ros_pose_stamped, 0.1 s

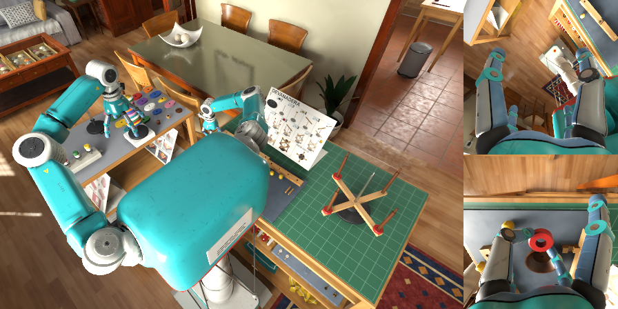R 477 -463 64, 1 0 -100, -69 -72 -1, 31, tips 0 -22 123, 87 0 116, 0 23 123, -86 0 116. L 419 -13 491, 0 0 -100, -1 -100 0, 126, tips 0 73 123, 73 0 123, 0 -73 123, -73 0 123. Base. Camera -362 226 1133, 46 -47 -76, -73 -68 -2
right_pose: {position: {x: 0.4770, y: -0.4634, z: 0.0635}, orientation: {x: -0.928, y: 0.373, z: -0.007, w: 0.002}}
right_gripper: {position: 0.0314}
right_thumb: {thumb_x: 0.0000, thumb_y: -0.0221, thumb_z: 0.1231}
right_index: {index_x: 0.0866, index_y: 0.0000, index_z: 0.1158}
right_middle: {middle_x: 0.0000, middle_y: 0.0227, middle_z: 0.1227}
right_ring: {ring_x: -0.0859, ring_y: 0.0000, ring_z: 0.1165}
left_pose: {position: {x: 0.4188, y: -0.0133, z: 0.4910}, orientation: {x: 1.000, y: -0.003, z: 0.001, w: 0.001}}
left_gripper: {position: 0.1261}
left_thumb: {thumb_x: 0.0000, thumb_y: 0.0727, thumb_z: 0.1231}
left_index: {index_x: 0.0728, index_y: 0.0000, index_z: 0.1231}
left_middle: {middle_x: 0.0000, middle_y: -0.0728, middle_z: 0.1231}
left_ring: {ring_x: -0.0727, ring_y: 0.0000, ring_z: 0.1231}
base: {forward: 0.0000, left: 0.0000, turn_left: 0.000}

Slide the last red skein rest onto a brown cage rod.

right_pose: {position: {x: 0.4591, y: -0.4882, z: 0.0914}, orientation: {x: -0.880, y: 0.475, z: -0.005, w: 0.003}}
right_gripper: {position: 0.0166}
right_thumb: {thumb_x: 0.0000, thumb_y: -0.0135, thumb_z: 0.1199}
right_index: {index_x: 0.0807, index_y: 0.0000, index_z: 0.1192}
right_middle: {middle_x: 0.0000, middle_y: 0.0113, middle_z: 0.1181}
right_ring: {ring_x: -0.0801, ring_y: 0.0000, ring_z: 0.1199}
left_pose: {position: {x: 0.4185, y: -0.0136, z: 0.4911}, orientation: {x: 1.000, y: -0.003, z: 0.001, w: 0.001}}
left_ring: {ring_x: -0.0728, ring_y: 0.0000, ring_z: 0.1231}
base: {forward: 0.0001, left: 0.0000, turn_left: 0.000}
